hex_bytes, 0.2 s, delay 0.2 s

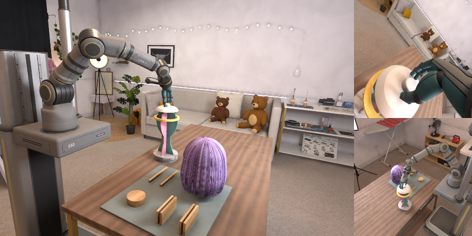R -46 208 1098, 1 100 2, 33 -2 94, 44, tips 13 16 105, 18 72 105, 3 72 106. Base. Camera 522, 1 25 97, 100 -5 0

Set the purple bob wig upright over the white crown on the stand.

7FF8066E480080080075C800800800800800800800800800800800800
